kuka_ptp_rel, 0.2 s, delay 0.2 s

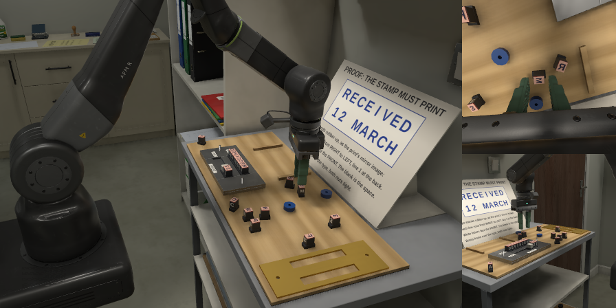R joints -3 46 81 0 53 -156, 599 -38 64, 0 0 -100, 35 94 0, 27. Torso joints 485. Base. Camera 108 -727 554, 36 81 -46, 91 -41 0

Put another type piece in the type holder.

PTP_REL {A1 0.15, A2 1.96, A3 0.06, A4 0.29, A5 -1.50, A6 0.18}
